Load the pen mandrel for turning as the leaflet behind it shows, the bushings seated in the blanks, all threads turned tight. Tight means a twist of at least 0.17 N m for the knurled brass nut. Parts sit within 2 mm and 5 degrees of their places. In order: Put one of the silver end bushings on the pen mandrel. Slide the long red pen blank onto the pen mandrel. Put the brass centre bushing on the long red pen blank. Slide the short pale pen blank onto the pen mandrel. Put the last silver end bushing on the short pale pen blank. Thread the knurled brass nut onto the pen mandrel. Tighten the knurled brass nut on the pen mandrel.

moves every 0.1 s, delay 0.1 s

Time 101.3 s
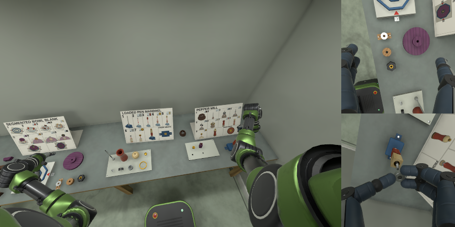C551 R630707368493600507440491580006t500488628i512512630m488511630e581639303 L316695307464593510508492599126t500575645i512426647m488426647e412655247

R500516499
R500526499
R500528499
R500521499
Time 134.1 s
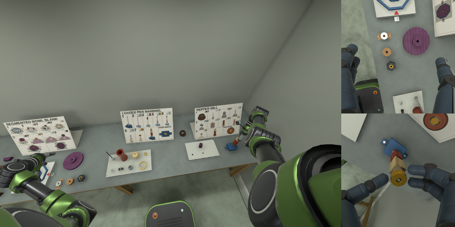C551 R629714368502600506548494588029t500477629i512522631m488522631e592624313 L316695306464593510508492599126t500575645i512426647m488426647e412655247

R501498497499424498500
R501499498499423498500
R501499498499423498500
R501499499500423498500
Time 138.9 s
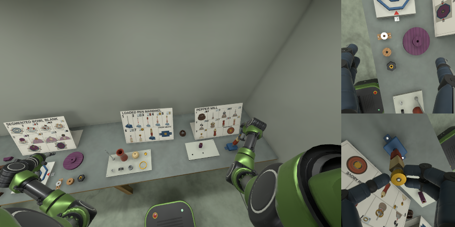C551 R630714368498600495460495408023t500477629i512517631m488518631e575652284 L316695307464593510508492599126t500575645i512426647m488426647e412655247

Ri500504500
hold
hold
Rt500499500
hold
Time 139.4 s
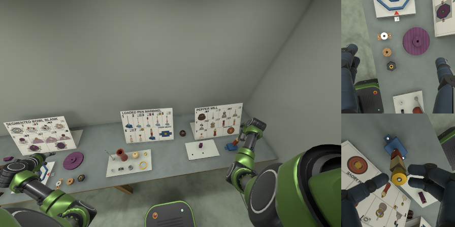C551 R630714368498600495460495408029t500476630i512523631m488523631e575652284 L316695307464593510508492599126t500575645i512426647m488426647e412655247

hold
R500499499500485500500
R499500499500468500500
R499500499499449500500
R500499499500437500500
R500498499500430501500
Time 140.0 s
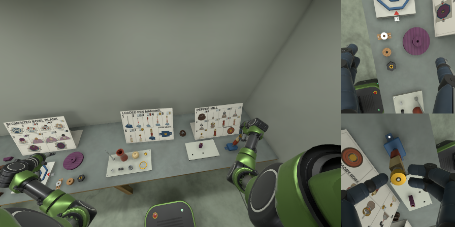C551 R630714368500600493497493400029t500476630i512523631m488523631e579651285 L316695307464593510508492599126t500575645i512426647m488426647e412655247

R500499500501427501500
R500499500501426501500
R500499500501425501500
R500498499500425501500
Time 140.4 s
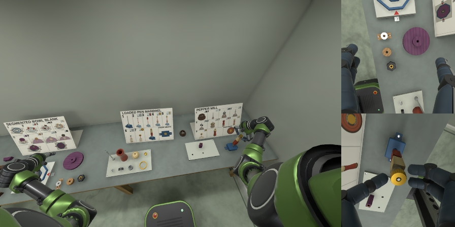C551 R629714368505600495571493430029t500476630i512523631m488523631e586644293 L316695307464593510508492599126t500575645i512426647m488426647e412655247

R499498498500426501500
R499498498499426501500
R499498497499426501500
R499498498499426501500
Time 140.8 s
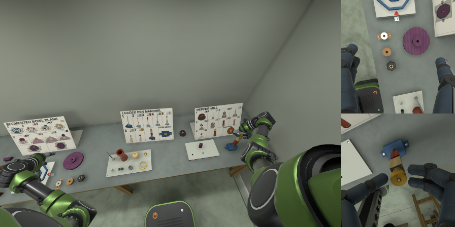C551 R630714368507600501599493507029t500476630i512523631m488523631e593632304 L316695307464593510508492599126t500575645i512426647m488426647e412655247

R499498497499426501500
R499498497499426500500
R499498497499425500500
R500498497499425499500
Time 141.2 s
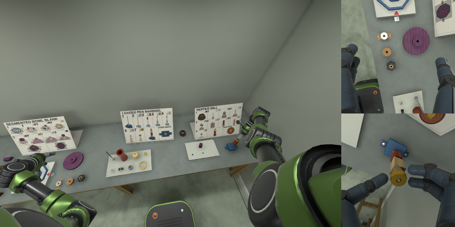C551 R630714368503600506561494579029t500476630i512523631m488523631e593624313 L316695306464593510508492599126t500575645i512426647m488426647e412655247

R501498498499425499500
R500498498499426499500
R501499498499426499500t500505500i500496500m500496500
R501499499500426498500i500495500m500495500
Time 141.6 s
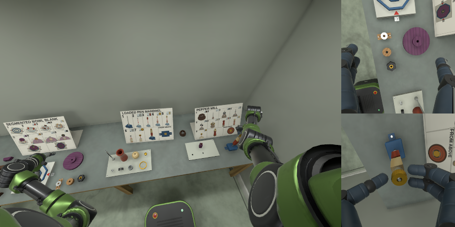C551 R630714368498600506480494598029t500476630i512523631m488523631e585632309 L316695306464593510508492599126t500575645i512426647m488426647e412655247

R501499498500427498500t500505500i500495500m500495500
R501499499500433498500t500505500i500495500m500495500
R501499498500444498500t500505500i500495500m500495500
R501499499500463498500t500500499i500495500m500499500
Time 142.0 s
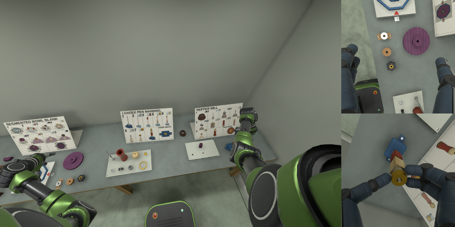C551 R630714368494600503416494554018t500482630i512517631m488517631e578643299 L316695307464593510508492599126t500575645i512426647m488426647e412655247

R500499499501483499500t500501499i500499499
R500499499501508500500t500507496i500496497m500496497
R500500499501530500500t500512493i500493495m500491495
R500500499500549500500t500511494i500493497m500492496
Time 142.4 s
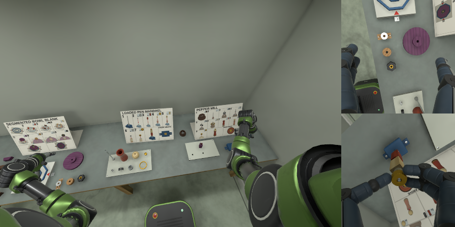C551 R630714368495600502408494539015t500483629i512515630m488516630e577644298 L316695307464593510508492599126t500575645i512426647m488426647e412655247

R500499499500562500500
R499498499500570500500t500510494i500493497m500491496
R499498499500573500500t500512493i500492496
R500498499499574500500t500513492i500491495m500489495
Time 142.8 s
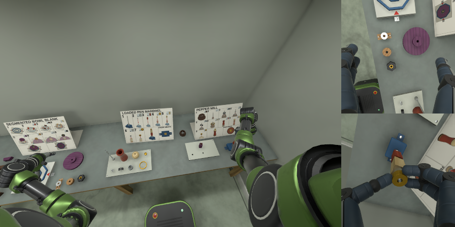C551 R630714368497600506454493589014t500484628i512514630m488516630e584634308 L316695307464593510508492599126t500575645i512426647m488426647e412655247

R500498499499574501500
R500498499499575501500t500513493
R500498499499575501500i500492496
R500498499500575501500
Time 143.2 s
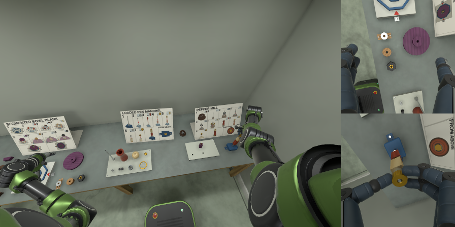C551 R630714368503600506536494593013t500484628i512514629m488515630e593623314 L316695307464593510508492599126t500575645i512426647m488426647e412655247

R500498499500575501500
R500498499500575501500
R500498499501575501500
R500498498501574501500
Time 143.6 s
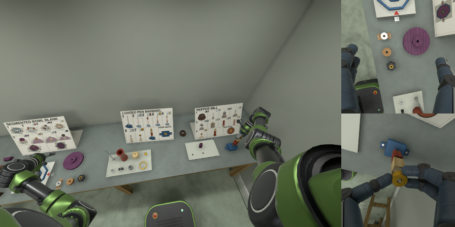C551 R629714368507600501593493535013t500485628i512514629m488515630e594630306 L316695307464593510508492599126t500575645i512426647m488426647e412655247

R500498498501574501500
R499498497501575501500
R499499497502574501500
R498498498502567501500
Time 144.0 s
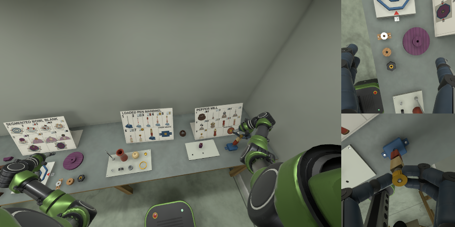C551 R629714368506600496588493454013t500484628i512514629m488516630e588642294 L316695306464593510508492599126t500575645i512426647m488426647e412655247

R499498498502559500500
R499498498502555500500
R499499499502554500500
R499499499501554500500
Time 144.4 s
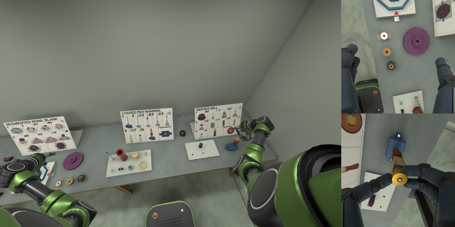C551 R629714368502600494540493408013t500484629i512514630m488514630e581649287 L316695306464593510508492599126t500575645i512426647m488426647e412655247

R499499499501553499500
R499499499501551499500
R498499499501547499500
R497498499501533499500
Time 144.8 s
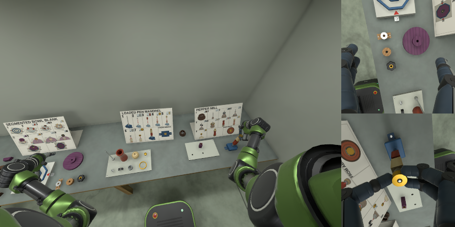C551 R629714368498600494482493402012t500484628i512512629m488516630e576651284 L315694306464593510508492599126t500575645i512426647m488426647e412655247

R497498499501519499500
hold
Ri500494497m500488493
hold
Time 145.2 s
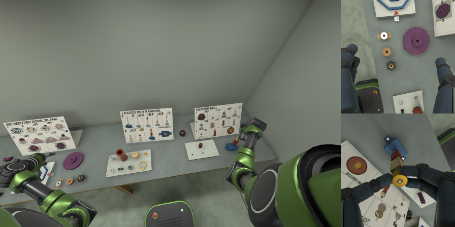C551 R630714368497600495461494408013t500484628i512512629m488517630e575652284 L315695307464593510508492599126t500575645i512426647m488426647e412655247

hold
Rt500507497i500498499m500493497
R497497499t500500499i500500499m500499500
R497496499t500498500i500502500m500501500
R498493499t500497500i500503500m500502500
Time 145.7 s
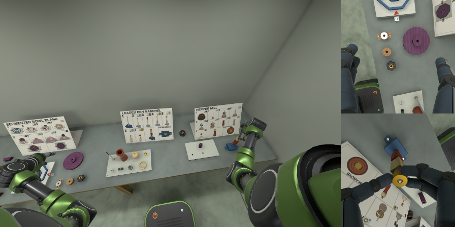C551 R630714368498600495461494408015t500483629i512513630m488517631e575652284 L315695307464593510508492599126t500575645i512426647m488426647e412655247

R498486499t500497500i500503500m500504500
R499478499t500493499i500509499m500508500
R498470497t500489500i500514500m500509500
R496466492502498499500t500492500
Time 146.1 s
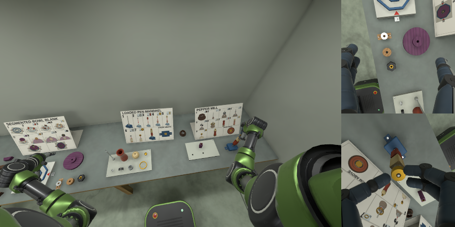C551 R630709368498600495460495408027t500477629i512519630m488523631e575652283 L316695307464593510508492599126t500575645i512426647m488426647e412655247

R489470481507493494500i500506501
R480478468512487489500
R471485454518481483500
R465488445521478480500
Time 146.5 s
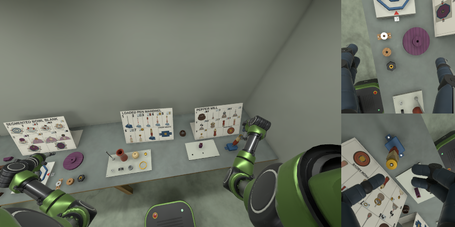C551 R626700362506600504469505405040t500471629i512528630m488528631e565658269 L316695306464593510508492599126t500575645i512426647m488426647e412655247

R463490442522477480500
R465491445521479481500
R472493455517483484500
R480495467513487488500
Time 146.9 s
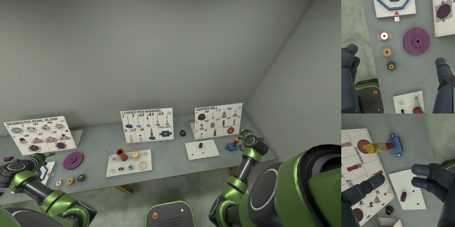C551 R615697346523592531497532405040t500471629i512528630m488528631e546661243 L316695307464593510508492599126t500575645i512426647m488426647e413655248

R490497481508492493500
R496499491
R500500496502499499500
hold
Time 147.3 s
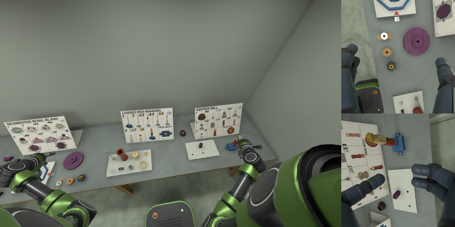C551 R611696339527587541509540409040t500471629i512528630m488528631e539660237 L316695307464593510508492599126t500575645i512426647m488426647e412655248

hold
hold
hold
hold
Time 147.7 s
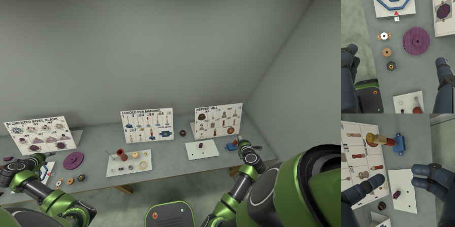C551 R611696339527587542509541409040t500471629i512528630m488528631e539660236 L316695307464593510508492599126t500575645i512426647m488426647e412655248

hold
hold
hold
hold
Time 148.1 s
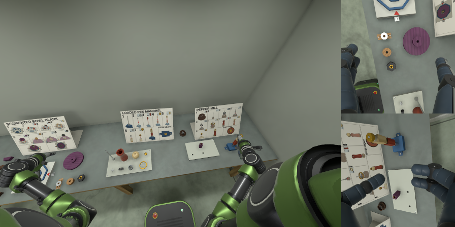C551 R611696339527587542509541409040t500471629i512528630m488528631e539660236 L316695307464593510508492599126t500575645i512426647m488426647e412655248

hold
hold
hold
hold
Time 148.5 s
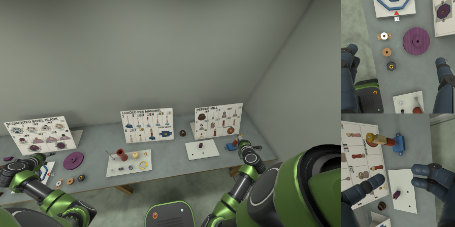C551 R611696339527587542509541409040t500471629i512528630m488528631e539660236 L316695307464593510508492599126t500575645i512426647m488426647e412655248

done
